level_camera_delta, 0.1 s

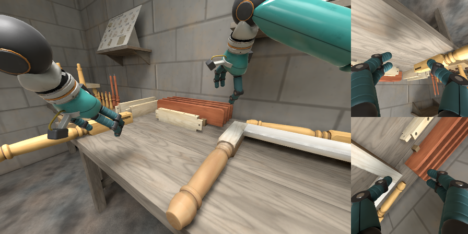R 177 61 461, 8 82 56, -23 -53 81, 71, tips 0 -45 145, 12 44 147, -12 44 147. L -209 150 342, 2 77 63, -99 -5 9, 72, tips 0 45 145, 12 -43 147, -12 -44 146. Base. Head -1 19. Camera 929, 0 32 95, 100 0 0

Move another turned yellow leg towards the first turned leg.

R543519520502506474501t500500500i500500500m500500500 L500500500500500500501t500500500i500500500m500500500 B500500500
